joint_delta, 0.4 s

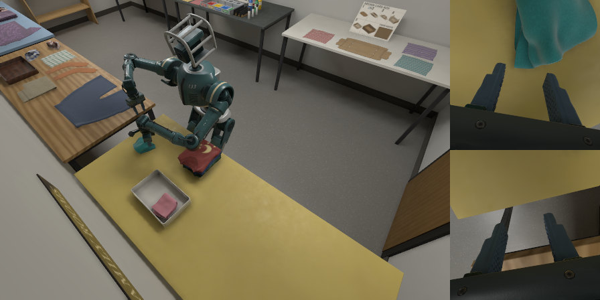R joints 99 74 -94 132 94 -91 -32, 329 -279 155, 0 0 -100, 100 -1 0, 45. L joints 68 8 -71 88 71 -92 41, 435 -70 93, -2 -22 -97, -55 -81 20, 47. Torso joints 367. Base. Camera 790 895 1125, -46 -41 -78, -65 76 -2

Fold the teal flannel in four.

L524502478500513472367500 B500500500
